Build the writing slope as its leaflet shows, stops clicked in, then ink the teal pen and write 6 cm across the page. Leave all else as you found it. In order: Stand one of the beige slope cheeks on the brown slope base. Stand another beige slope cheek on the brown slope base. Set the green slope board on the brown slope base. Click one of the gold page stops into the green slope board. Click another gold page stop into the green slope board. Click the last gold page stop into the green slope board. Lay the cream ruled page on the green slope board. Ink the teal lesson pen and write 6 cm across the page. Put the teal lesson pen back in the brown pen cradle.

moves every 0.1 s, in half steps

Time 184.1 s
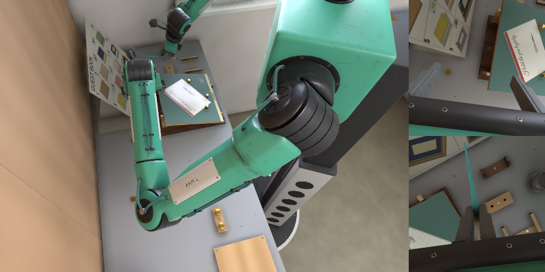C558 R458722489467594510512494599009e546634536 L449698415490591541597500525110e473677306

R473502516495556490500
R471502516495556490500
R471500516493556492500e459514479
R473500514494556494500e463512480
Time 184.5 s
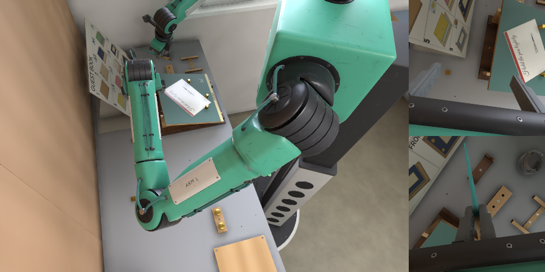C558 R452723493479596517552497585009e538638532 L449698415490591541597500525110e473677306

R473500514492558495500e465514478
R473502514492556495500e467516478
R471504516492556497500e469516478
R473508516492556497500e468516476
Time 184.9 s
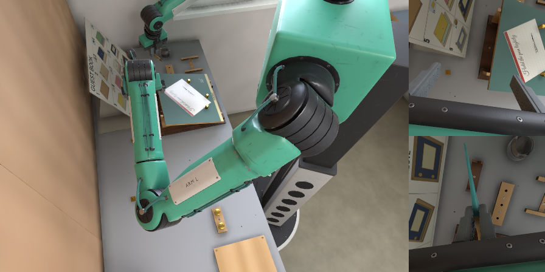C558 R446724496490598516583499556009e531641528 L449698414490591541597500525110e473677306

R473516514492554499500
R475526514492550499500
R481550515494538498500
R487578515496524500500
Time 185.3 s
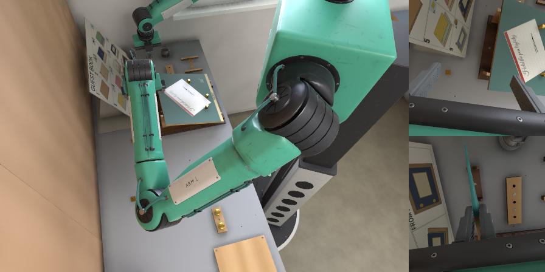C558 R440733500497599513596500526009e526646522 L449698414490591541597500525110e473677306

R493588514498512500500
R497580512e482534467
R501562508e484524473
R500544502
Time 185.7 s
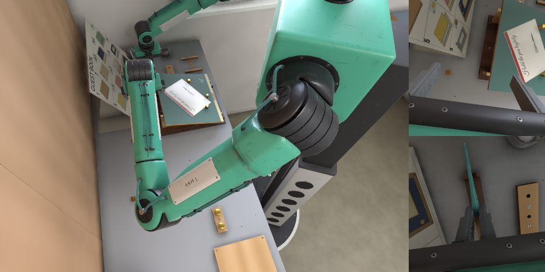C558 R439749502497599512597500523009e523653516 L449697415490591541597500525110e473677306

R502532500
R502526498
R502516500
hold
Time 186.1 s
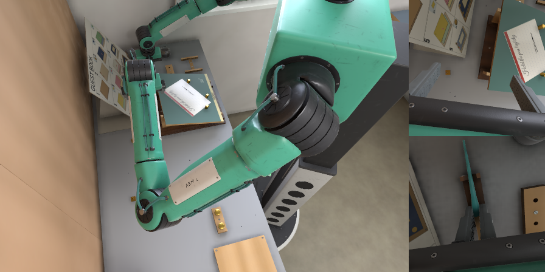C558 R439754502497599513597500523009e522656513 L449697414490591541597500525110e473677306

R502502500
hold
R502500498500500500519
hold
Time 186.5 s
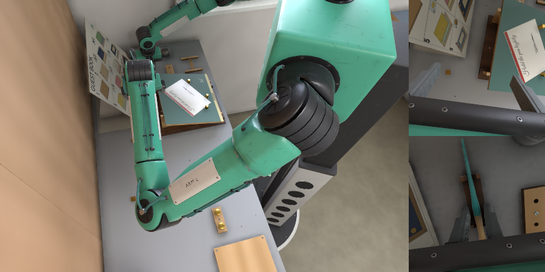C558 R439755502497599513597500523028e522656513 L449698414490591541597500525110e473677306

R502498498
hold
hold
R502486498
R502472498
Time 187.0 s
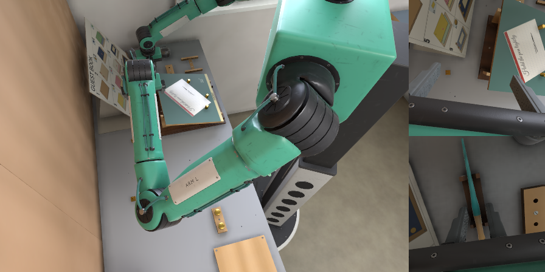C558 R439754502497599512597500523028e522656513 L449698414490591541597500525110e473677306

R502452498
R502432494
R503416486e504462528
R506410476
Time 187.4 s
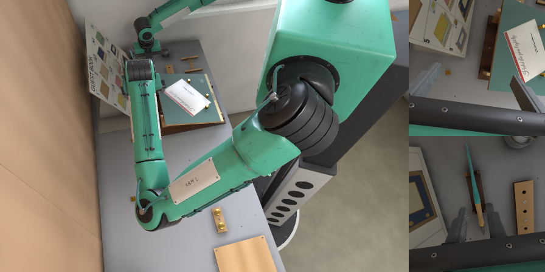C558 R440741501497599513597500523028e524650519 L449698415490591541597500525110e473677306

R508414471
R508422473
R507440480
R503456486
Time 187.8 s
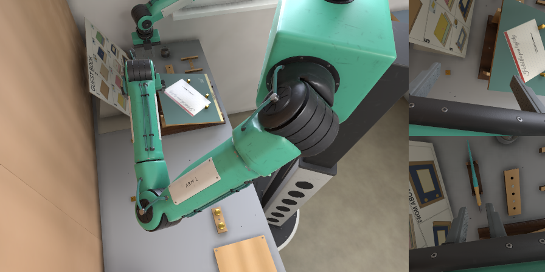C558 R441725496497599513597500523028e526644523 L449697414490591541597500525110e473677306

R501476490
hold
hold
R504498498
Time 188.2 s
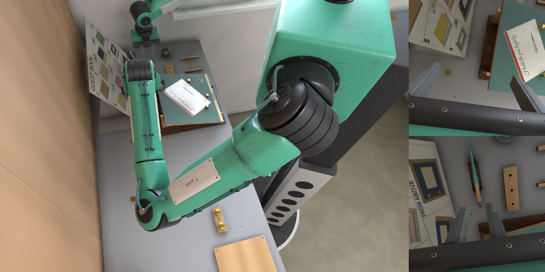C558 R441722495497599513597500523028e526643523 L449698415490591541597500525110e473677306

hold
hold
hold
hold
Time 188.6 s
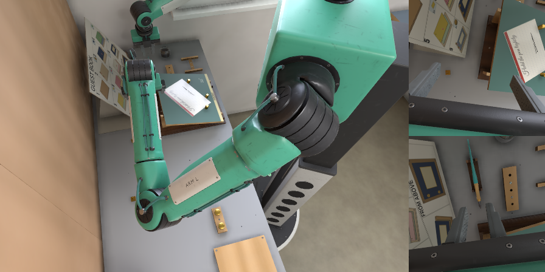C558 R441722495497599512597500523028e526643523 L449697415490591541597500525110e473677306

hold
hold
hold
hold
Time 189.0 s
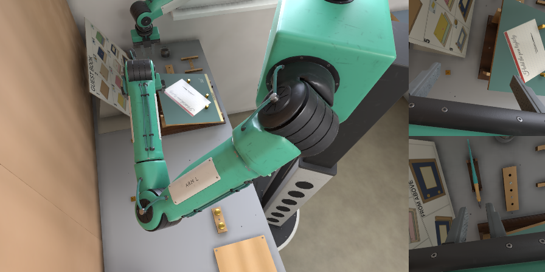C558 R441722495497599512597500523028e526643523 L449698415490591541597500525110e473677306

done
